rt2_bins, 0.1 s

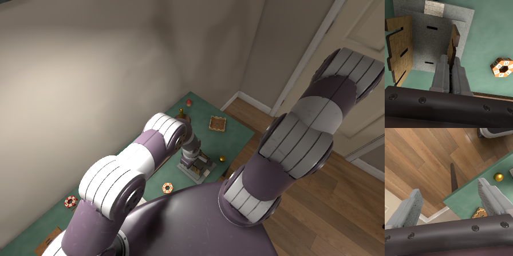R 226 -507 1050, 0 0 -100, 0 100 0, 94. L 325 -134 889, 0 0 -100, -49 87 0, 8. Base. Camera 7 -27 1751, 51 -18 -84, -34 -94 0

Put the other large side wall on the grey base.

0 128 128 128 128 128 128 0 128 128 126 128 128 128 255 128 128 128
